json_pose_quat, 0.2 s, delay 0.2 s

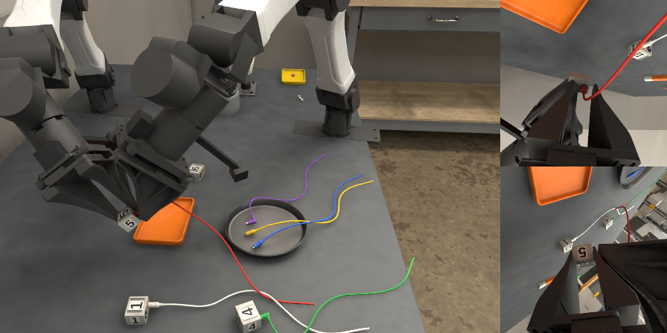R 517 9 90, 33 69 -65, -46 71 53, 25. L 517 42 101, 37 -61 -70, 86 50 2, 25. Camera 897 274 464, -80 -17 -57, -21 98 -1
{"right": {"position": [0.517, 0.009, 0.090], "rotation": [0.246, -0.163, 0.893, 0.341], "gripper": 0.025}, "left": {"position": [0.517, 0.042, 0.101], "rotation": [0.339, 0.463, 0.798, -0.184], "gripper": 0.025}}

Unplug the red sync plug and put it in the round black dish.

{"right": {"gripper": 0.015}, "left": {"position": [0.519, 0.042, 0.102], "rotation": [0.341, 0.462, 0.798, -0.181], "gripper": 0.000}}
